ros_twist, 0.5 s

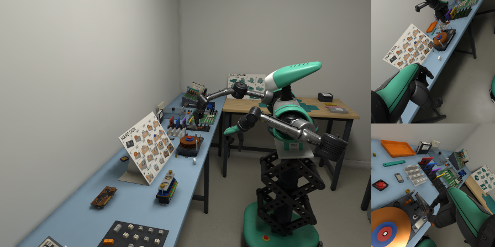R 599 -19 159, 0 0 -100, 42 -91 0, 7, tips 15 31 124, 15 61 125, 7 45 63, -10 43 56, -22 42 51. L 331 403 222, -1 0 -100, -87 50 1, 39, tips 15 -10 124, 15 -83 126, 6 -44 74, -10 -40 66, -21 -39 59. Base. Camera 293 1464 762, 23 -90 -37, -97 -24 -2

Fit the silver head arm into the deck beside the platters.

right_twist: {linear: {x: 0.000, y: 0.016, z: -0.037}, angular: {x: 0.00, y: 0.00, z: -0.01}}
right_gripper: {position: 0.000}
right_thumb: {thumb_x: 0.000, thumb_y: 0.000, thumb_z: 0.000}
right_index: {index_x: 0.000, index_y: 0.000, index_z: 0.000}
right_middle: {middle_x: 0.000, middle_y: 0.000, middle_z: 0.000}
right_ring: {ring_x: 0.000, ring_y: 0.000, ring_z: 0.000}
right_little: {little_x: 0.000, little_y: 0.000, little_z: 0.000}
left_twist: {linear: {x: 0.000, y: 0.000, z: 0.000}, angular: {x: 0.00, y: 0.00, z: 0.00}}
left_gripper: {position: 0.039}
left_thumb: {thumb_x: 0.000, thumb_y: 0.000, thumb_z: 0.000}
left_index: {index_x: 0.000, index_y: 0.000, index_z: 0.000}
left_middle: {middle_x: 0.000, middle_y: 0.000, middle_z: 0.000}
left_ring: {ring_x: 0.000, ring_y: 0.000, ring_z: 0.000}
left_little: {little_x: 0.000, little_y: 0.000, little_z: 0.000}
cmd_vel: {linear: {x: 0.000, y: 0.000}, angular: {z: 0.000}}
